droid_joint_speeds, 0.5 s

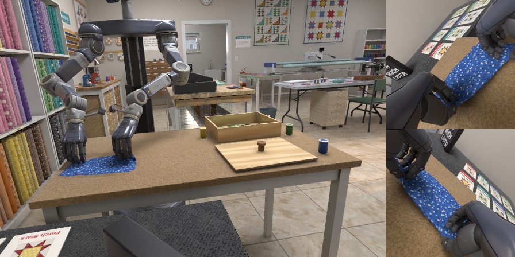R joints 42 52 -93 68 28 -41 43, 609 -194 16, 5 0 -100, 100 7 5, 16, tips 15 32 124, 21 62 125, 4 63 125, -13 63 121, -28 64 109. L joints 3 58 -82 43 42 -34 29, 644 -34 27, 6 -3 -100, -90 44 -7, 0, tips 16 -42 122, 21 -57 124, 4 -59 125, -13 -54 122, -28 -57 109. Torso joints 650. Base. Camera 1502 119 360, -95 14 -28, 16 99 -5

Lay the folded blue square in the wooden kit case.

[0.00, 0.00, 0.00, 0.00, 0.00, 0.00, 0.00, 0.84, 0.000, 0.000, 0.000, 0.000, 0.000, 0.000, 0.000, 0.000, 0.000, 0.000, 0.000, 0.000, 0.000, 0.000, 0.000, 0.05, 0.05, 0.03, 0.13, 0.00, -0.13, 0.01, 1.00, 0.000, 0.000, 0.000, 0.000, 0.000, 0.000, 0.000, 0.000, 0.000, 0.000, 0.000, 0.000, 0.000, 0.000, 0.000, 0.000, 0.000, 0.000, 0.000]
